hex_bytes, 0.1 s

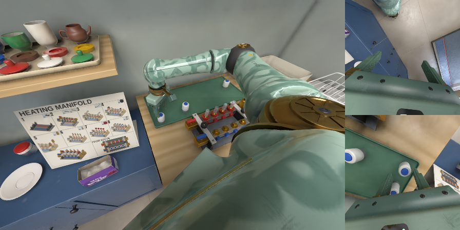R -56 428 387, 3 100 0, -51 1 -86, 54. L -446 287 -274, -1 100 0, -31 0 -95, 110. Base. Head -42 50. Camera 1409, 0 77 64, 100 0 0

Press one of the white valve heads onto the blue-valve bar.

7FC80F845800800800816800800800800800800000800800800800800
